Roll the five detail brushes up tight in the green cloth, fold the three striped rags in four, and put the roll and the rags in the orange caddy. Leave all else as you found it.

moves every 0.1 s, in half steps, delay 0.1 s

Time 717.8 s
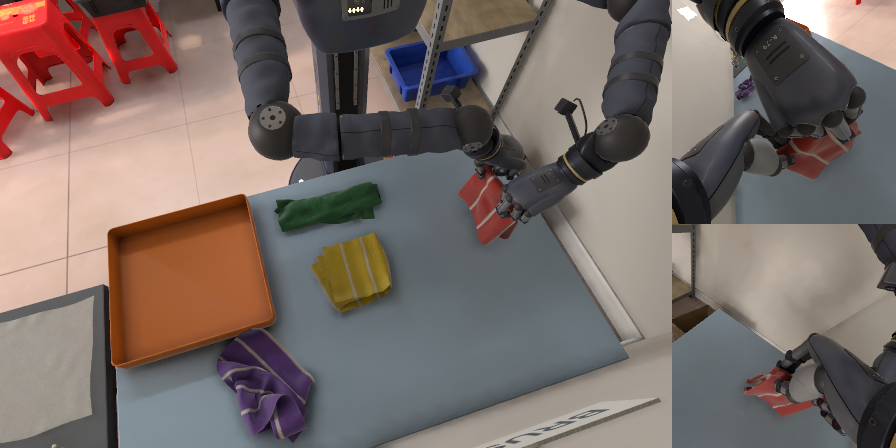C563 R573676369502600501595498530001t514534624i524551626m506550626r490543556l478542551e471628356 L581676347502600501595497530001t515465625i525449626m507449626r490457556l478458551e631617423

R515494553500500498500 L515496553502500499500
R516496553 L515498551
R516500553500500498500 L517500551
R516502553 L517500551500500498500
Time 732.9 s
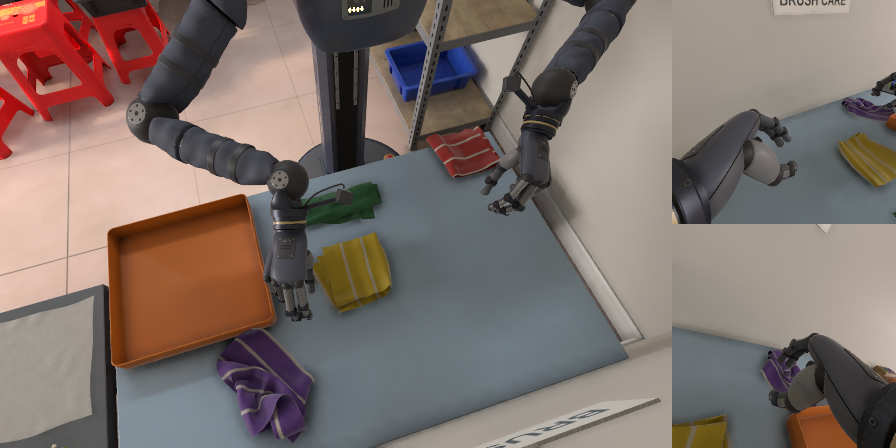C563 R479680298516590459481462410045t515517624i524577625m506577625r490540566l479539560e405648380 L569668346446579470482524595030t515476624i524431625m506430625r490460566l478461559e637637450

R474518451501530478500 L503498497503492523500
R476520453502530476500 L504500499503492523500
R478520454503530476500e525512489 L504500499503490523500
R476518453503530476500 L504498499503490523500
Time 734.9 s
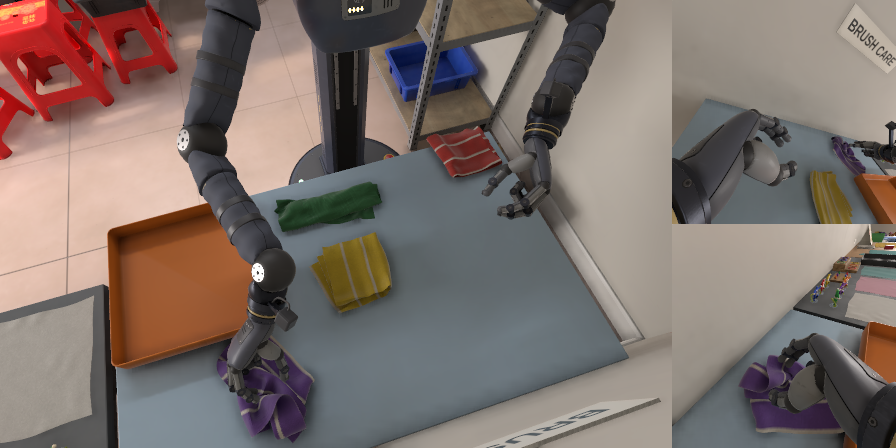C563 R463693265532579448415500448045t515517624i524577625m506577625r490540566l479539560e427656372 L570665344420542458454500589030t515476624i524431625m506430625r490460566l478461559e634647457

R507508497497508503500t500505499m500497499r500500499l500500499
R507512497497510505500t500499500m500499500r500500501l500501500
R509516498496514507500
R511518496496516509500
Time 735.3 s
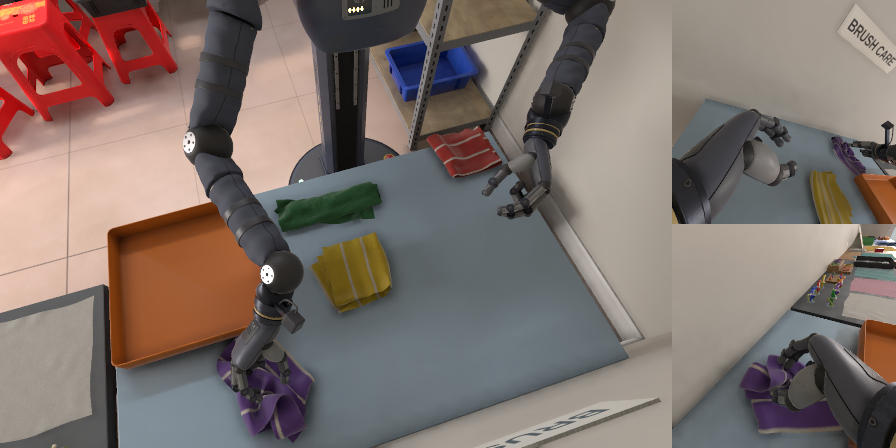C563 R464695264527579445412497453037t515522624i524574625m506574625r490540566l479539559e431657371 L570665344420543458454501589030t515476624i524431625m506430625r490460566l478461559e634647457

R512520493496516507500
R510522490497514505500t500499500l500499500
R509522488499508506500
R507520489499504504500
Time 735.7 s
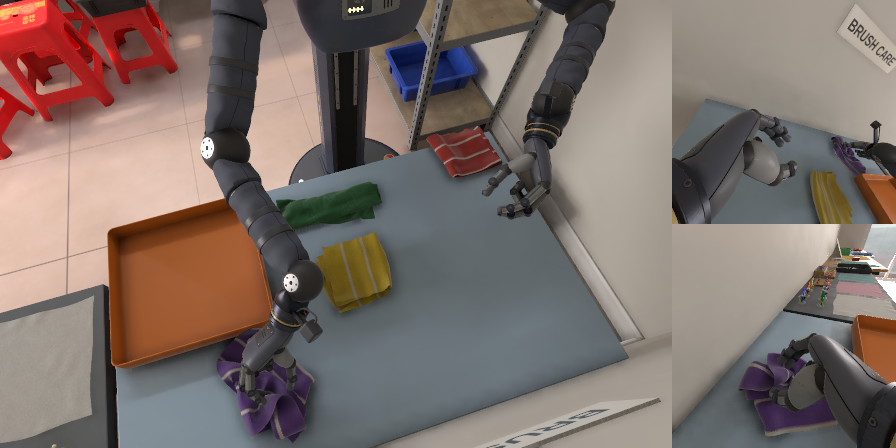C563 R466699262516579440407491463039t515520624i524574625m506574625r490540567l478540559e440658369 L570665344420543458454501589030t515476624i524431625m506430625r490460566l478461559e634647457

R503516488
R502514490500502500500r500500499
R501508494
R503506497
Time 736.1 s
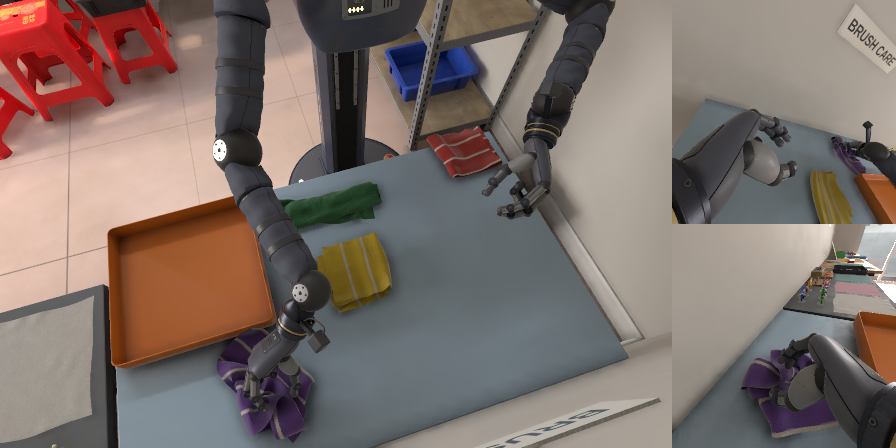C563 R467703260514579440407490465040t515519624i524574625m506574625r490540567l478539559e446657368 L570665344420543458454501589030t515476624i524431625m506430625r490460566l478461559e634647457

hold
hold
hold
R498500500
Rt500505500i500495500m500495500
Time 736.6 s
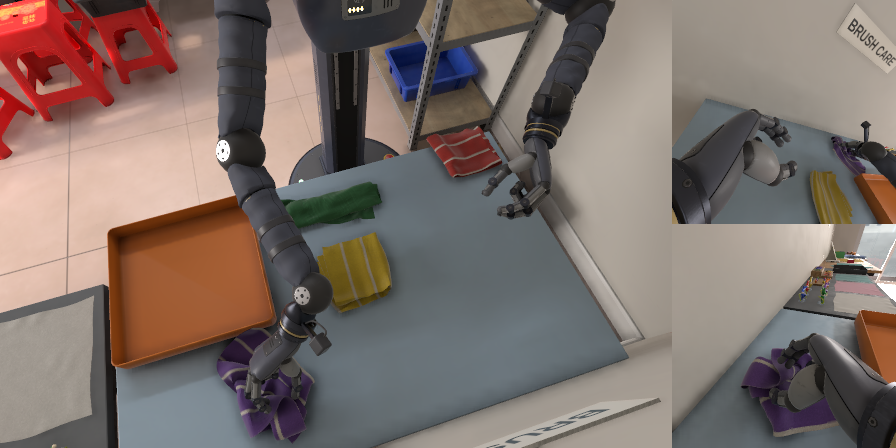C563 R467704259513579440407489465040t515519624i524574625m506574625r490540566l478539559e447657367 L570665344420543458454500589030t515476624i524431625m506430625r490460566l478461559e634647457

hold
R498498500t500505500i500495500m500495500
Rt500504500i500494500m500495500
Rt500504500i500495500m500495500
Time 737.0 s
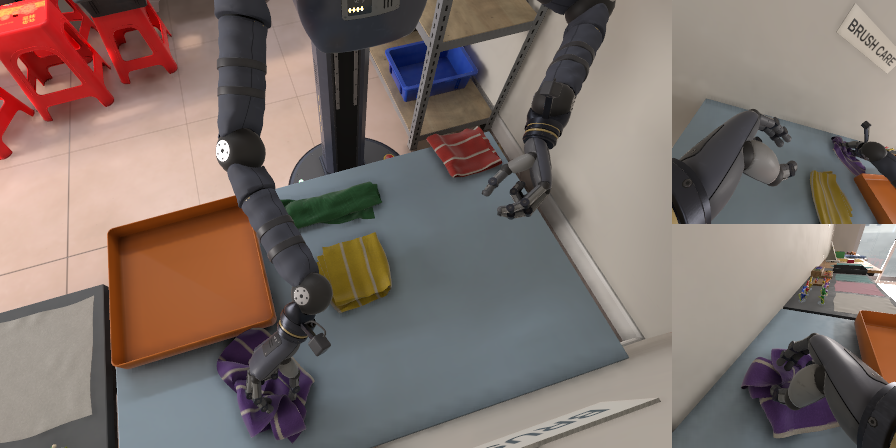C563 R467704259513579440407489465030t515524624i524569625m506569625r490540566l478539559e447657367 L570665344420543458454500589030t515476624i524431625m506430625r490460566l478461559e634647457

R500500500t500504500i500494500m500495500
Rt500504500i500494500m500495500
Rt500504500i500494500m500495500
Rt500504500i500494500m500495500
